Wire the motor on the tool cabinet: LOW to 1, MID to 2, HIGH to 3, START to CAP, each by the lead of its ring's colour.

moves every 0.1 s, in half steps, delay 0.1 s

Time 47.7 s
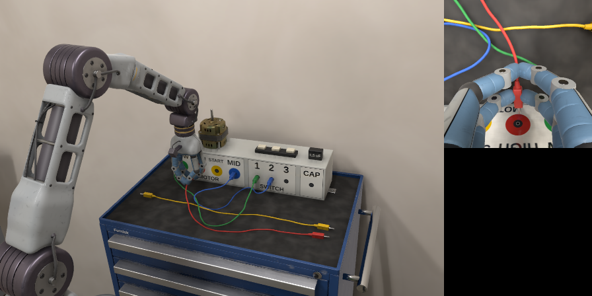C526 R468668550500600500407500537000t519497646i518506648m482510645r482489646e425561479

hold
hold
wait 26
R504500509500504500500
R507502519500508500500
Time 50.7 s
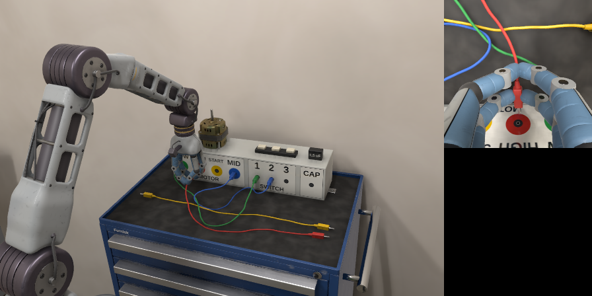C526 R468667550500600500407500537000t519497646i518506648m482510645r482489646e424560479

R509502520
R506500516500502500500
R504498512
R504500509
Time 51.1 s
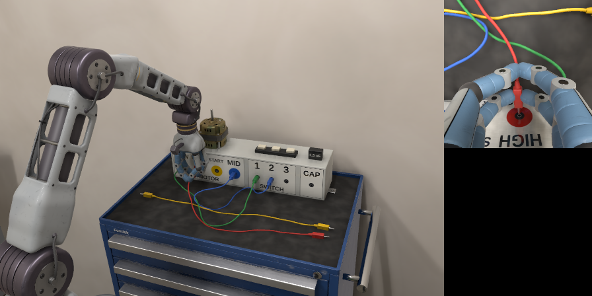C526 R470668554500600500409500541000t519497646i518506648m482510645r482489646e426562482

R504498509
R504498509
hold
hold
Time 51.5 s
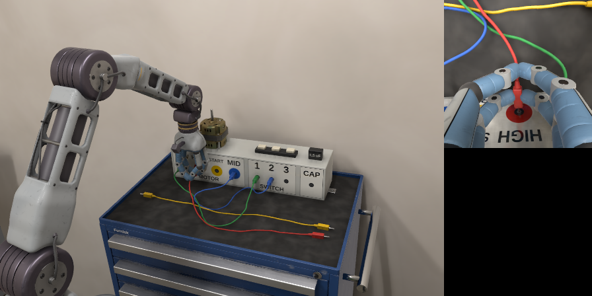C526 R470667555500600500409500541000t519497646i518506648m482510645r482489646e427563483

hold
R504498512
R508498521
R510498525
R509498523
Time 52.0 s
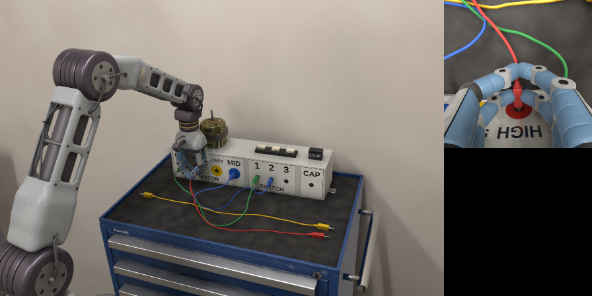C526 R471667557499600499409500541000t519497646i518506648m482510645r482489646e427564484

hold
hold
R503500507
R500500500
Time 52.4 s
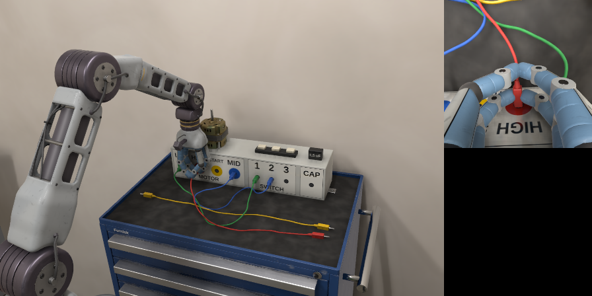C526 R471667558499600499409500541000t519497646i518506648m482510645r482489646e428565485

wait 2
Rt500534473i500450453m500455463r500548461
R501498503t500523483i500462469m500465476r500537474
Rt500498496i500492491m500492494r500510493
R501494503t500480501i500517499m500513501r500488500
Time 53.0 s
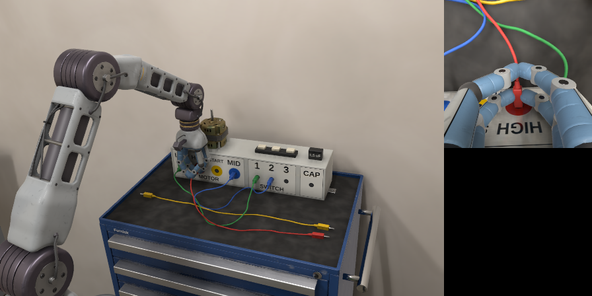C526 R471667558500600500409500541000t519495645i518505646m482510645r482488646e427565485

R500480496t500478502i500520501m500516502r500485501
R504466483500502500500t500483502m500518502r500484501
R525464457500512500500i500510501m500509501r500492501
R550468432500524500500t500499500m500502500r500498500
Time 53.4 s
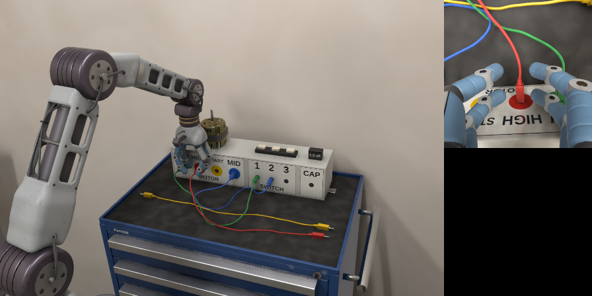C526 R472662555500600500409500542032t519475646i518523647m482526647r482474646e427563483

R567476421500534500500
R573484423500538500500r500501500
R578492426500542500500m500499500
R578494429498546499500
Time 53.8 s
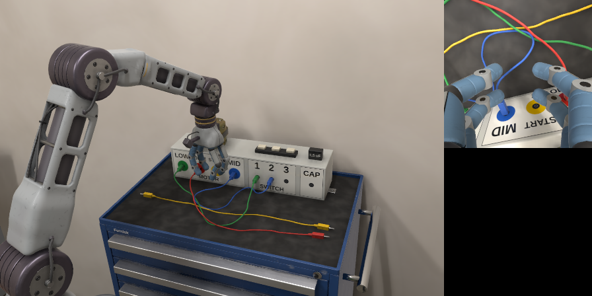C526 R489657537499600501425499567035t519475646i518525647m482526646r482474646e431559472

R579498432498550499500
R578498433498552499500
R579502436498552499500
R579504436500552500500
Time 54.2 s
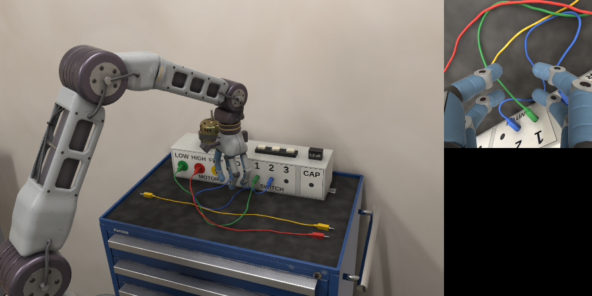C526 R503657524500600500451500587035t519475646i518525647m482526646r482474646e436560468

R581504436500552500500
R583506437498550499500
R584510439498548499500
R585512438498548499500
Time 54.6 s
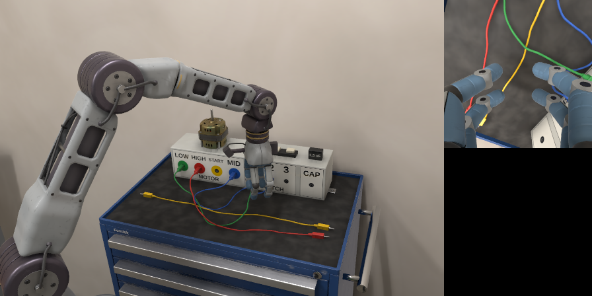C526 R523658509499600500492500600035t519475646i518525647m482526646r482474646e448564463

R587514434498544499500
R587518434501540498500
R582524438501534498500
R574528443498526499500
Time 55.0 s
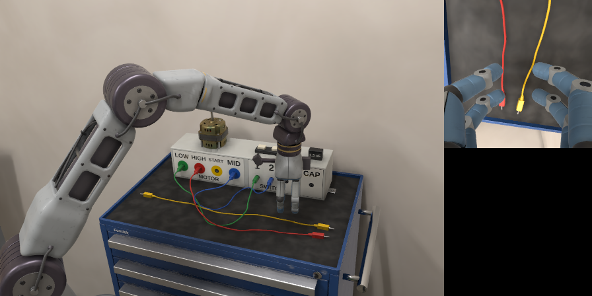C526 R540661497500600501519500598035t519475646i518525647m482526646r482474646e457569461

R555526459498516499500
R532520475
R512510489
hold
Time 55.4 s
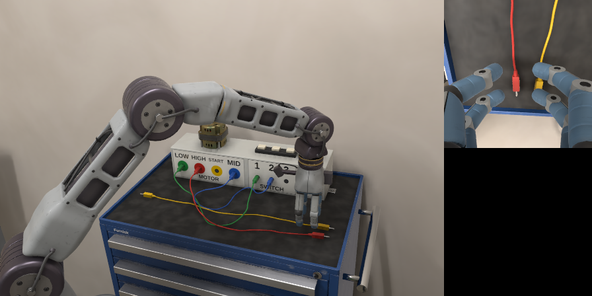C526 R550666489500600500529500596035t519475646i518525647m482526646r482474646e465575458

hold
hold
R502518501t500501500i500498500m500499500r500501500
R503536499t500505500i500495500m500495500r500504500
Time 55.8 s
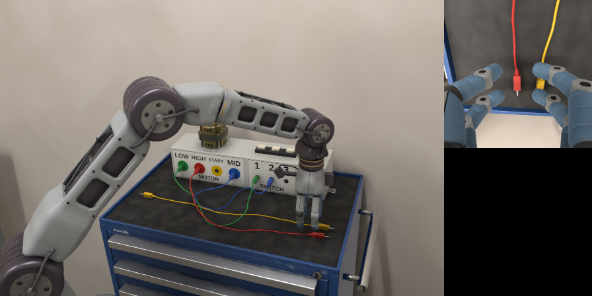C526 R550667489500600500529500596035t519475646i518525647m482526646r482474646e465575458

R501544498i500495500
R499536497t500505500i500495500m500495500r500504500
R500528500t500505500i500495500m500495500r500504500
R500518500t500505500i500495500m500495500r500504500
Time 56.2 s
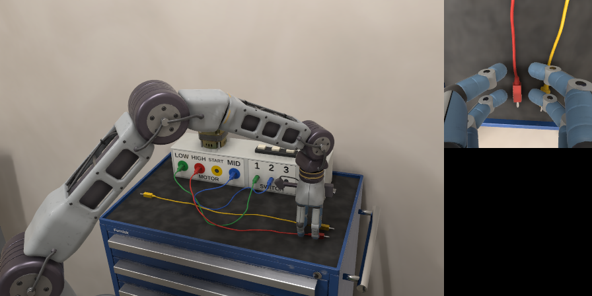C526 R550675489500600500529500596024t519480646i518520647m482521646r482478646e468578458

Rt500505500i500495500m500495500r500504500
R500504500t500505500i500495500m500495500r500504500
Rt500505500i500495500m500495500r500504500
Rt500505500i500495500m500495500r500504500
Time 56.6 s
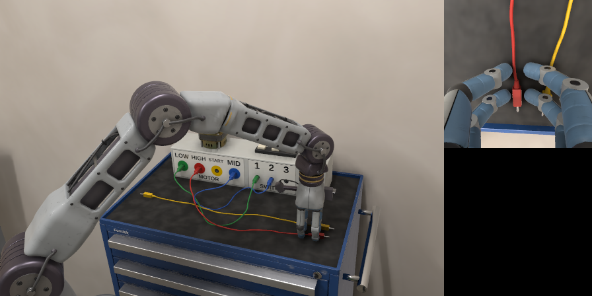C526 R550677489500600500529500596010t519488646i518513647m482514647r482483646e468578459

Rt500505500i500495500m500495500r500504500
Rt500505500i500494500m500495500r500504500
Rt500505500i500494500m500499500r500499500
Rt500505500i500494500m500500499r500499500
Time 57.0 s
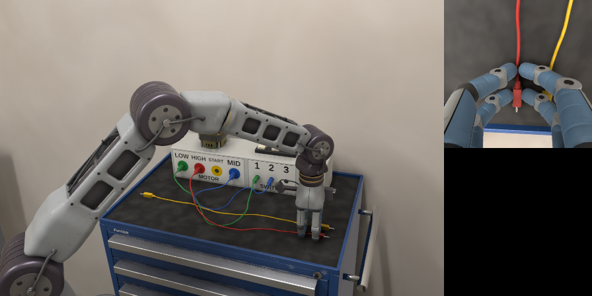C526 R550677489500600500529500596000t519493647i518508647m482511647r482486647e468578459

Rt500506500i500494500
Rt500506500i500493499
Rt500516491i500476487m500478490r500522490
Rt500530479i500458468m500459474r500541475
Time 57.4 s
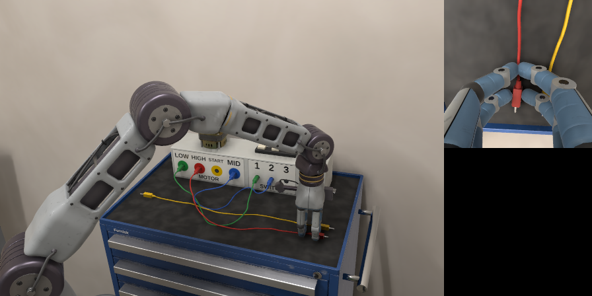C526 R550677489500600500529500596000t519495649i518507649m482511646r482485647e468578459

Rt500538469i500448450m500450458r500550460
Ri500449452
Rt500536471m500452459r500549461
R500498500
R498486503500496500500
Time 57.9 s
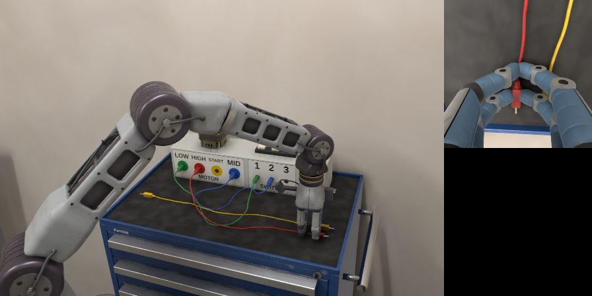C526 R550677489500600500529500596000t519497646i518506648m482508645r482487646e468578459

R495472508500488500500
R482464521500468500500
R469466535500448500500
R466472542502436501500t499535472
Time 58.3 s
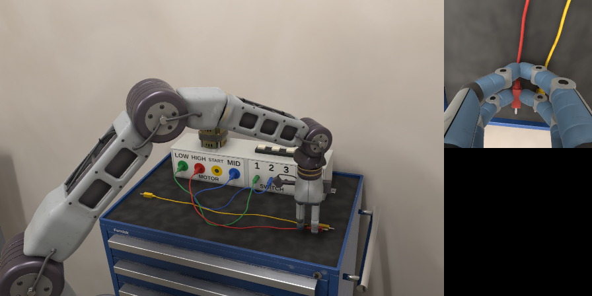C526 R548672491500600500518500598000t519498646i518506648m482508645r482487646e466576459

R470482540502432501500
R473490539500430500500
R474492538500430500500
R476496537500430500500t500535472
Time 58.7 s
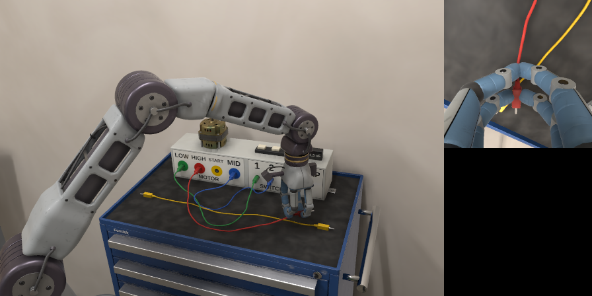C526 R541668499500600500469500595000t518498646i518506648m482508645r482487646e461573462

R477498540500430500500
R480498546500430500500
R481500552501432503500
R483502560501442503500
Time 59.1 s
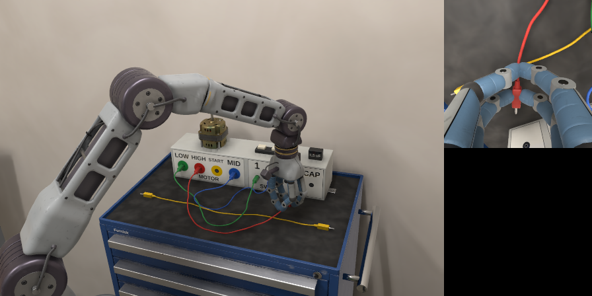C526 R537667508500600500425500567000t519498646i518506648m482508645r482487646e458572466

R487504565500454500500
R494502553501472498500
R501504536
R501502517
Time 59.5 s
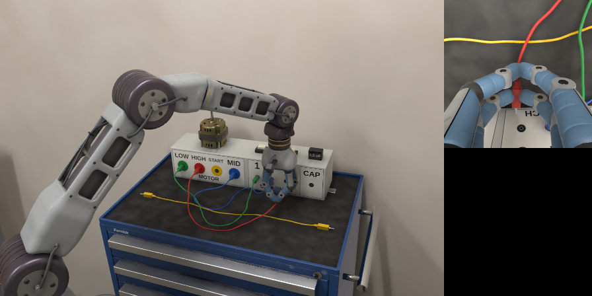C526 R534667521500600500407500537000t519498646i518506648m482508645r482487646e458576472

hold
R500500500
hold
hold
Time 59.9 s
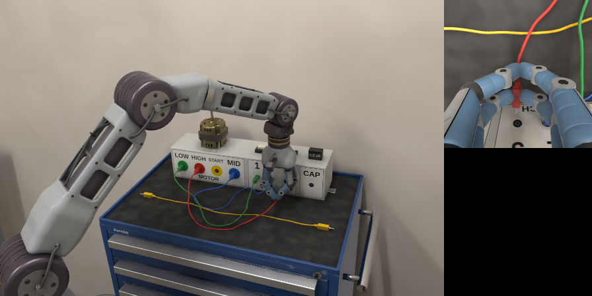C526 R534668523500600500407500537000t519498646i518506648m482508645r482487646e459577474

R506500509500492500500
R510500518500486500500
R509500520500488500500
R506498516
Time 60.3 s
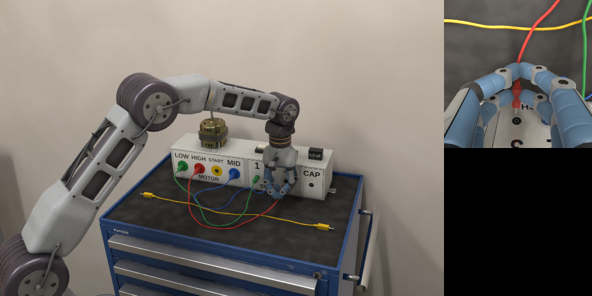C526 R535668525500600500405500532000t519498646i518506648m482508645r482487646e460578475

R506500513
R505502510
R504498509
R504498509
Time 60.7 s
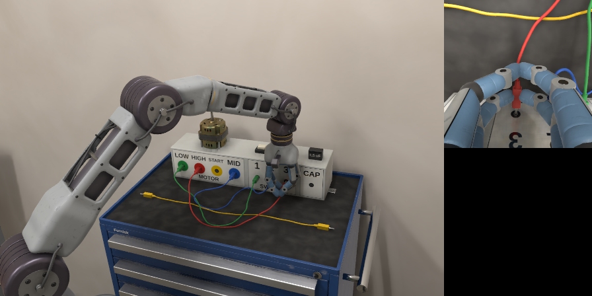C526 R536668528500600500405500530000t519498646i518506648m482508645r482487646e461580477

hold
hold
hold
hold
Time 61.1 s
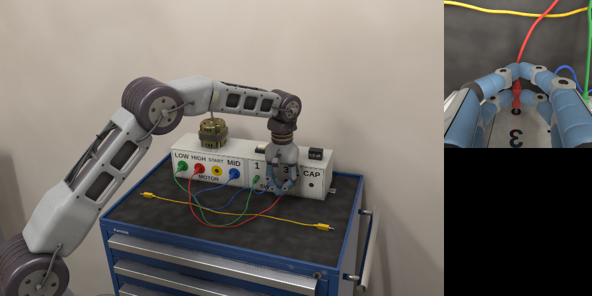C526 R537667528500600500405500530000t519498646i518506648m482508645r482487646e461581477

R506498513
R508498521
R508500524
R508500524
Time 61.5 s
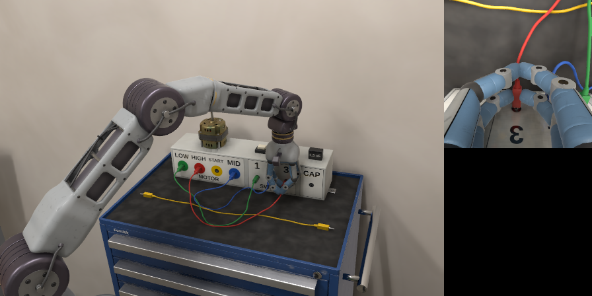C526 R537667530500600500405500530000t519498646i518506648m482508645r482488645e462582478

hold
hold
R504502509
R501502503
